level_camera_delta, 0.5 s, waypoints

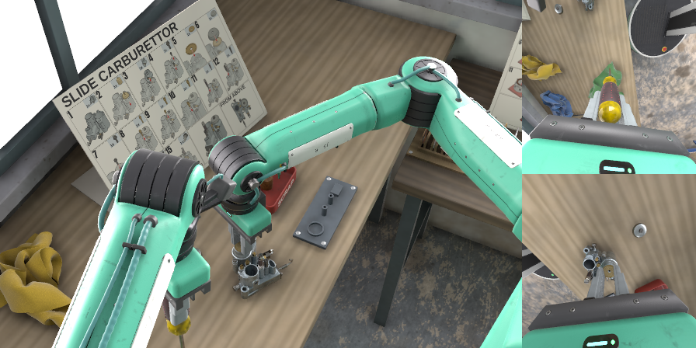R -41 966 666, 0 100 0, -65 0 76, 18. L -119 719 405, -7 100 -6, 62 -1 -79, 31. Base. Camera 1053, -1 76 65, 100 1 0

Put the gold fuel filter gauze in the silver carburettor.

R498498500 L500500500500500500469 B500500500
